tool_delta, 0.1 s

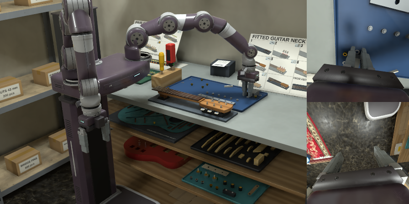R -245 681 1256, 0 100 0, 63 0 77, 94. L 442 741 1823, 0 100 0, -75 0 66, 19. Base. Camera 767, -2 39 92, 100 5 0

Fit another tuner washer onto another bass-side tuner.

R500500500500500500500 L500500509500499500500 B500500500
